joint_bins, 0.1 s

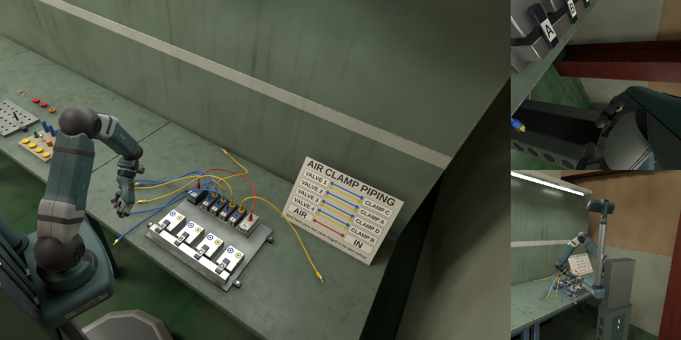R joints -45 39 110 86 122, 245 216 161, -69 3 -72, -4 -100 0, 16, tips 17 25 107, 18 68 108, 6 44 74. Torso joints 700. Base. Camera 136 -645 1156, 49 53 -70, 79 -61 9

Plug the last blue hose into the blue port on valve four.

128 128 127 128 128 42 128 128 128 128 128 128 128 128 128 128 120 128 127
